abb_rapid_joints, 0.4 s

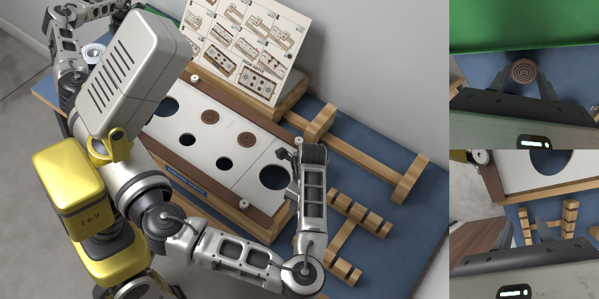R joints 90 59 -85 111 -88 95 -60, 415 -253 1032, 0 0 -100, 93 37 0, 45. L joints 79 80 -105 58 -78 68 -22, 357 638 884, 0 0 -100, 4 -100 0, 56. Torso joints 463. Base. Camera -150 -693 2208, 34 47 -81, 84 -55 3
T_ROB_R: MoveAbsJ [90.0,58.7,-85.3,110.5,-88.4,94.6,-59.9], vmax, fine, tool0;
T_ROB_R: g_MoveTo 45.4;
T_ROB_L: MoveAbsJ [79.2,79.7,-104.5,57.9,-77.6,68.0,-22.0], vmax, fine, tool0;
T_ROB_L: g_MoveTo 56.3;
Set_torso [462.9];
Set_base [0.0,0.0,0.0];

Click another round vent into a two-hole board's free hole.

T_ROB_L: MoveAbsJ [88.2,86.4,-98.6,71.5,-87.1,80.3,-13.6], vmax, fine, tool0;
T_ROB_L: g_MoveTo 42.1;
